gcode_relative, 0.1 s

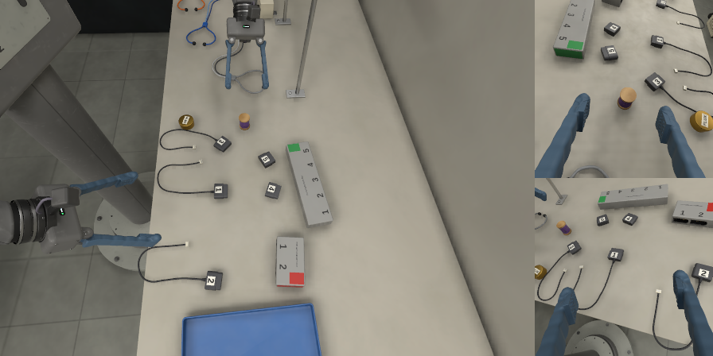R 408 -205 964, 49 55 -68, 68 -73 -10, 124. L 483 231 904, 24 -72 -65, -93 -36 5, 88. Camera 679 -343 1499, -9 45 -89, 96 27 4

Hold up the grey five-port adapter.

T2 G91 G1 X6.4 Y-14.9 Z-9.8 A1.8 B0.6 C0.3 S88.0
